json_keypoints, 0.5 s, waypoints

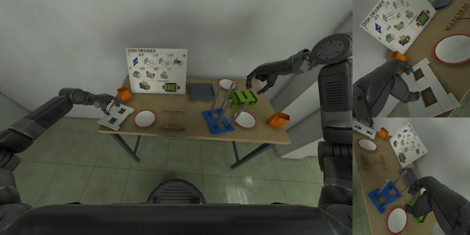R 481 -337 294, 0 0 -100, 82 58 0, 30, tips 15 24 124, 23 69 125, 7 69 125, -10 40 66, -21 39 60. L 544 386 82, 0 0 -100, -91 41 0, 60, tips 15 -9 124, 24 -84 125, 6 -84 125, -10 -41 66, -21 -39 60. Base. Head 0 52. Camera 82 0 628, 59 0 -81, 0 -100 0
{"right": {"points": [480.9, -337.0, 413.8, 460.3, -351.7, 293.8, 501.3, -322.8, 293.7], "thumb": [14.9, 24.2, 123.9], "index": [23.4, 69.2, 125.1], "middle": [6.6, 69.4, 125.0], "ring": [-10.0, 40.5, 65.8], "little": [-21.5, 39.3, 59.5]}, "left": {"points": [542.9, 385.7, 202.3, 507.1, 401.8, 82.1, 579.9, 369.5, 82.5], "thumb": [14.9, -9.4, 124.2], "index": [24.0, -83.8, 125.3], "middle": [6.5, -84.3, 125.5], "ring": [-9.7, -40.6, 65.6], "little": [-21.4, -39.0, 59.6]}, "base": [0.0, 0.0, 0.000], "head": [0.001, 0.906]}

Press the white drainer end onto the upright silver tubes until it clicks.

{"right": {"points": [480.6, -337.3, 413.8, 459.9, -351.9, 293.8, 501.3, -322.9, 293.8], "thumb": [15.0, 24.2, 123.9], "index": [22.9, 69.5, 125.2], "middle": [6.7, 70.0, 125.1], "ring": [-10.0, 40.4, 65.4], "little": [-21.2, 39.4, 59.6]}, "left": {"points": [542.7, 384.0, 177.2, 506.8, 400.2, 57.0, 579.7, 367.8, 57.4], "thumb": [14.9, -9.2, 124.2], "middle": [6.4, -84.0, 125.4], "ring": [-9.7, -40.6, 65.3], "little": [-21.5, -39.1, 59.7]}, "head": [-0.001, 0.904]}
